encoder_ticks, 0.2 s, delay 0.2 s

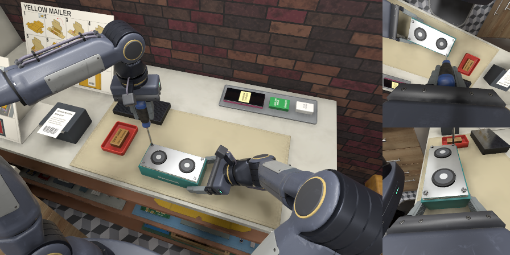R joints 3 33 2 113 48 48 50, 412 -36 826, -3 81 -58, 100 4 0, 90. L joints -18 20 10 81 -21 89 50, 441 123 1018, 0 0 -100, -35 94 0, 29. Torso joints 385. Base. Camera 69 -184 1542, 56 25 -79, 37 -93 -4
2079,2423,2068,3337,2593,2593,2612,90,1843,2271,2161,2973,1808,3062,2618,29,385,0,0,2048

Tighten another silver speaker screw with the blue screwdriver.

2077,2423,2067,3335,2589,2596,2616,80,1907,2273,2245,2988,1782,3058,2051,0,384,0,0,2048
